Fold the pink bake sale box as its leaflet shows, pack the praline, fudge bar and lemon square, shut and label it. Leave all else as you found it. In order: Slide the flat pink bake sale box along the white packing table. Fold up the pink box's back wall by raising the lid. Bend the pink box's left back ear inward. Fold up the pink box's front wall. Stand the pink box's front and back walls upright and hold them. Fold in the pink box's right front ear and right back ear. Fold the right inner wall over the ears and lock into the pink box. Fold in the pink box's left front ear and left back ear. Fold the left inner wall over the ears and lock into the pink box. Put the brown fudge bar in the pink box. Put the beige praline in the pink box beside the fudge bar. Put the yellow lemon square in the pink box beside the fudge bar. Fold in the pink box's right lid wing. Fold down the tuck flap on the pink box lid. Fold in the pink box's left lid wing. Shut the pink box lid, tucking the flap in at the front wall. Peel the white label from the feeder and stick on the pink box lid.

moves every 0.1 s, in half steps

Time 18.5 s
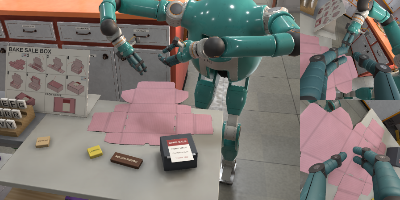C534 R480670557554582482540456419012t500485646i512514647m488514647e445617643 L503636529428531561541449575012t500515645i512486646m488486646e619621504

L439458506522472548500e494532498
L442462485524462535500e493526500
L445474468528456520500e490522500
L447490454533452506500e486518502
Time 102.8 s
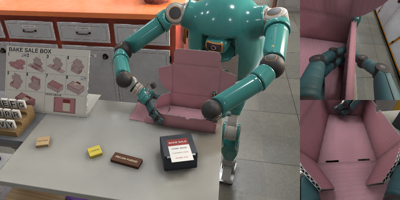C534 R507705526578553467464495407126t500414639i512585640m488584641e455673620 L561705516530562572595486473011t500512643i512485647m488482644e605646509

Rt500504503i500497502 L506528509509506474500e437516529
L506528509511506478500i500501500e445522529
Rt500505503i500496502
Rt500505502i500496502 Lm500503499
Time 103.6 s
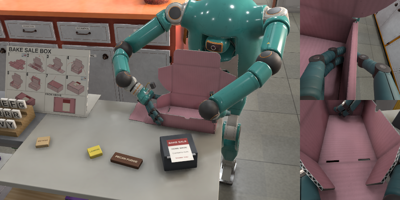C534 R506705526577554467464495407126t500416640i512585640m488584641e455673621 L561705516533562571594480474014t500513645i512484647m488480645e601643510

R477510501510496510500 L507520510518508498500t500496500
R467506505514494515500i500496503 L510516510521508505500t500495500m500498501
R463502508513494517500t500502501i500498501 L510512507521506508500t500495500
R460498508512496518500t500499499i500502499 L510508507520504510500t500496500
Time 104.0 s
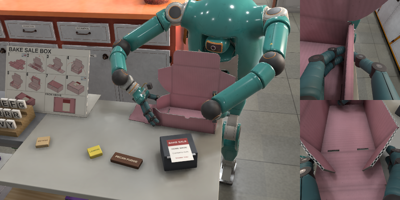C534 R499707528572565475467499405126t500419641i512581642m488584641e453669618 L561705516529562573595491470010t500508645i512483647m488478647e604643509

R466498510510498517500t500497499 L509506504519502508500t500499499i500504498m500502499
R475498507506498512500 L508506503516502504500t500495497i500508497m500507498
R486500505503498507500t500498499 Lt500489494i500511496m500511497
L505508504t500487493i500512496m500510497
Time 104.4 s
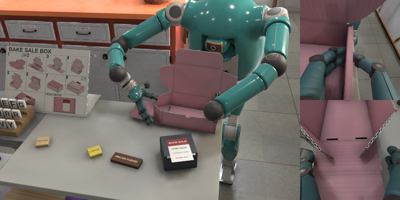C534 R494706530567571478469500405126t500416640i512583641m488584641e452664618 L561704517527560575595497469005t500507644i512485647m488483645e606644508

L505508504508500499500i500512496m500508498
Li500512496
hold
Rt500501501i500499501m500498501
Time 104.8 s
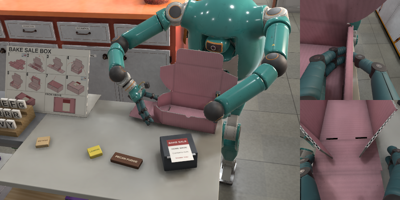C534 R494706530567571478469500405126t500415640i512583641m488584641e452664618 L561704516527560575595497468005t500506644i512485647m488484645e606644508

Rt500509506i500490506m500489506
Rt500511506i500488506m500488506
R500500500t500512504i500487504m500489504
R500500503500502500500t500510502i500488502m500490502
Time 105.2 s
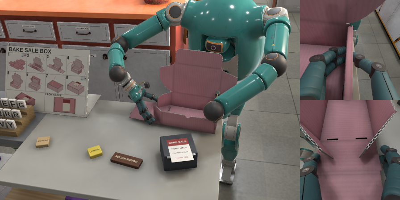C534 R494706530567571478469500405126t500427645i512570647m488572646e452664618 L561704516527560575595497468005t500506644i512485647m488484645e606644508

R500500503t500505500i500488500m500487500
R500498503t500492498i500489500m500499501
R499498504t500492497i500489499
R498500506t500494498i500489500
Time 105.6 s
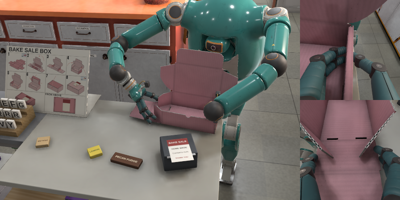C534 R495706531567571477468500405126t500420643i512556647m488572646e451664619 L562704516527560575595497468005t500507644i512486647m488484645e606644508

R499500504500502500500i500488500
R502500504i500488500
R502500504t500514505i500497500m500494502
R499500504t500526508i500492500m500484504
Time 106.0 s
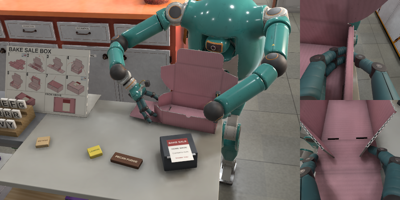C534 R495705531567571477467500406115t500426645i512546647m488572647e451664620 L562704516528560575595497468005t500507645i512486647m488485645e606644508

R499498504500502500500t500535507i500485499m500476505
R501500506t500529504i500484499m500476505
R501500506t500519500i500485498m500478501
R502500504t500514497i500489498m500482499
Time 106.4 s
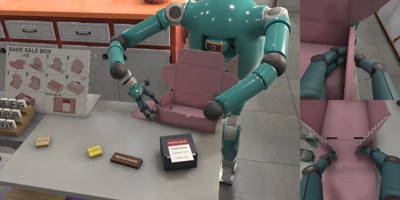C534 R494705532566571476466499406065t500459650i512529645m488554650e450663621 L562704517529560575594496467005t500509645i512488646m488486645e606644508

R506500502t500510497m500484499 Li500508497m500504498
R513500499 Li500507497
R518502498t500501499i500499500 Li500506497
R522502496501500498500t500492500i500505501m500495500
